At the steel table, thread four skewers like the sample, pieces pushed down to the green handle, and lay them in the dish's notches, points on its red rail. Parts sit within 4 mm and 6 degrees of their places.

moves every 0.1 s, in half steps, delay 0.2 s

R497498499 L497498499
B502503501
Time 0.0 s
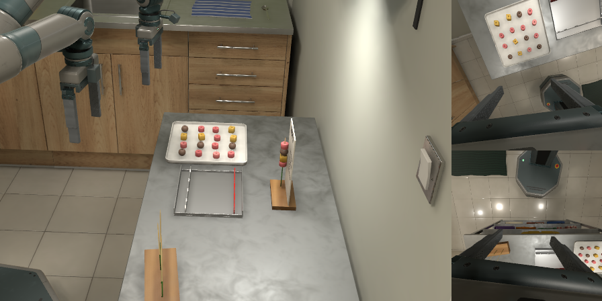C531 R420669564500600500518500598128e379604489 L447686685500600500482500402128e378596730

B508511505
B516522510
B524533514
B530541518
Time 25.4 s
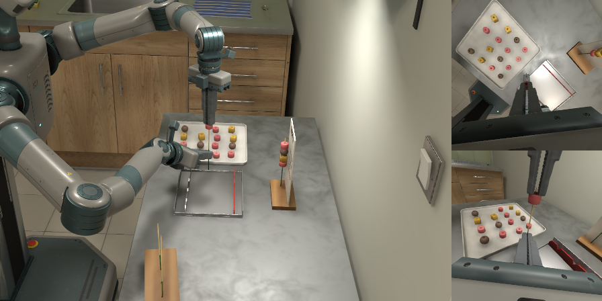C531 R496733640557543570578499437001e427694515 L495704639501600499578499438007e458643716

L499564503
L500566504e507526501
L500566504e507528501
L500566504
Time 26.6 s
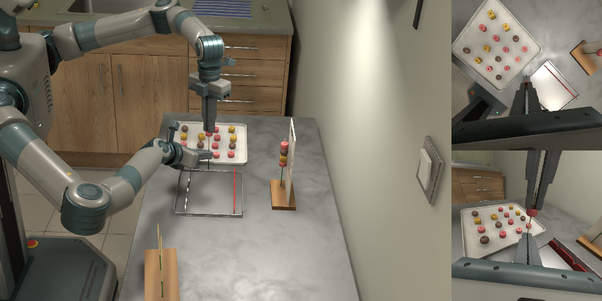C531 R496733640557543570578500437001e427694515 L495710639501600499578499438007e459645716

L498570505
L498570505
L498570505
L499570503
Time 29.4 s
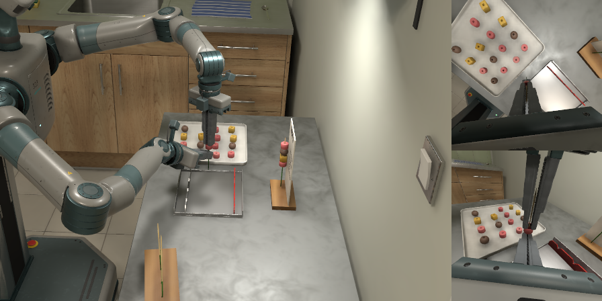C531 R496733640557544570578500437001e427693515 L496722639500600500578499438007e460652716

Le497486499
L497484504
hold
hold
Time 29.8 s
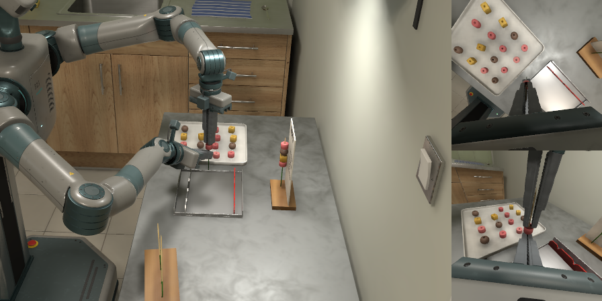C531 R496733640556544570578500438001e427693515 L496720639500600500578500438007e460650716

hold
hold
L514498522500500500521
L531498543500498500500
L545504571500494500500
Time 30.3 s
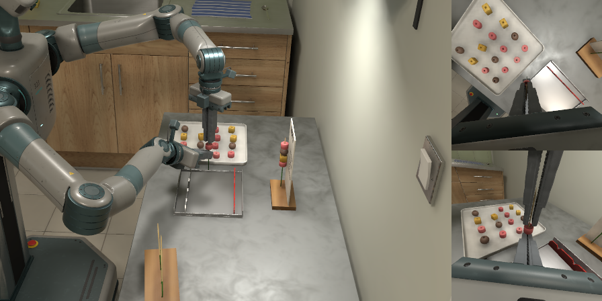C531 R496733640556544570578500438001e427693515 L496719639500600500578500438007e460650717

L549512587500488500500
L550526603500482500500e496520563
L546536609500476500500e492520569
L544542614499472498500
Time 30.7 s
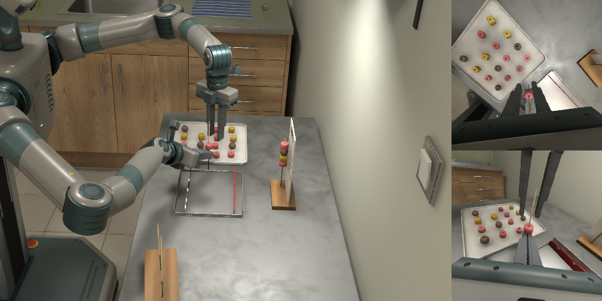C531 R496733640556544570578500438001e427693515 L502720648500600500580500440028e459651722

L542542615499470498500
L542544615500470500500
L542542609500472500500
L534536590502476499500
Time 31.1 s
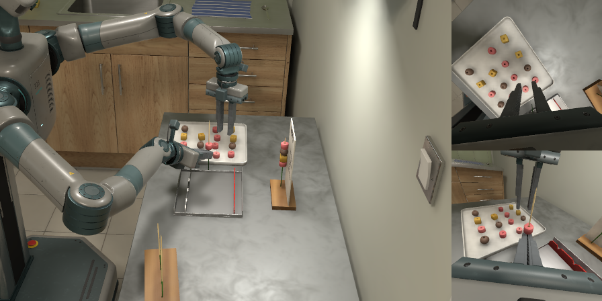C531 R496733640556544570578500438001e427693515 L509726667500600500588500452028e458654735

L525526568502482499500
L514516540
hold
hold
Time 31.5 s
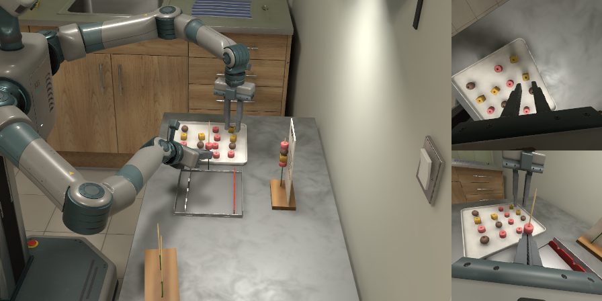C531 R496733640556544570578499437001e427693515 L516733682500600500594500466028e456659743

L499498503
hold
hold
L498522501500498500500e502506495
L496546502499496498500e504520498
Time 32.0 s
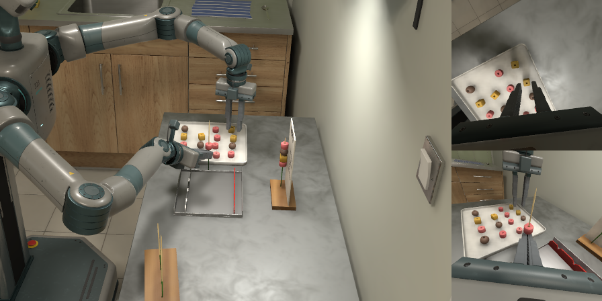C531 R496733640556544570578499438001e427693515 L517734685500600500595500467028e456660744

L496562502
L498560501
L498542501
hold
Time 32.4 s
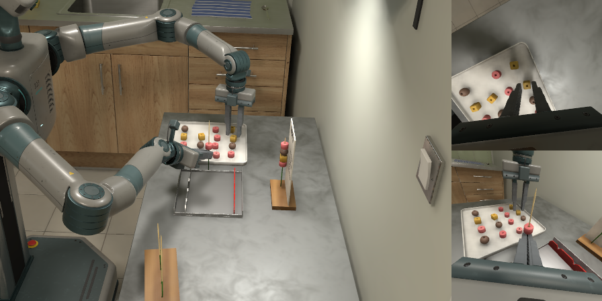C531 R496733640556544570578499438001e427693515 L516739685500600500595500469028e456662745

L498506501
hold
hold
hold
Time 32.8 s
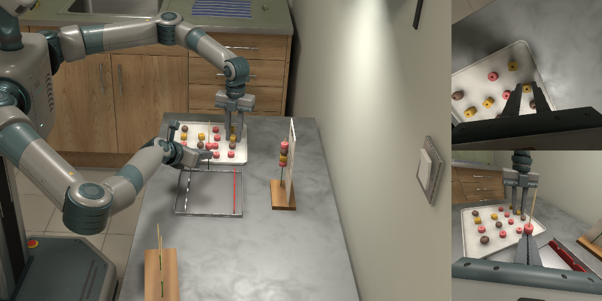C531 R496733640556544570578499438001e427693515 L516745685500600500595500469028e456665745

L498498501500500500497
L498498501500500500496
hold
L498498501500500500497
hold
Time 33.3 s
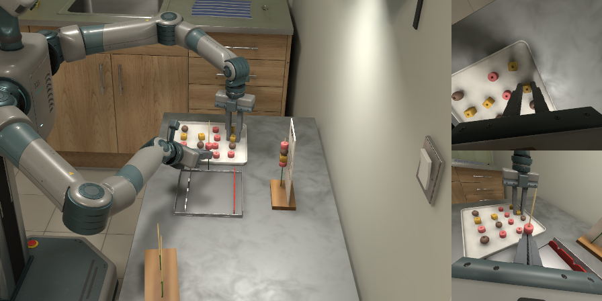C531 R496733640556544570578499438001e427693515 L516745685500600500595500469024e456665745

L498500501500500500497
hold
hold
hold
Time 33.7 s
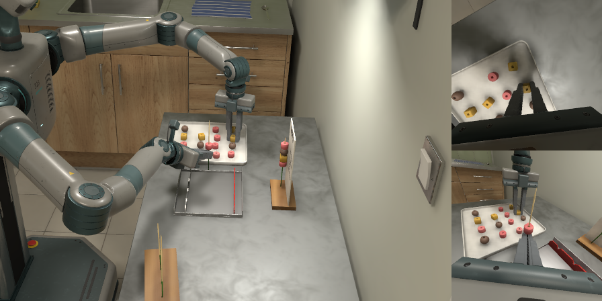C531 R496733640556544570578499438001e427693515 L516745685500600500595500469019e456665745

hold
L497484499500502500500
L497456499500506500500
L494424488500512500500
L486398471500516500500
L476390447500518500500e502442468
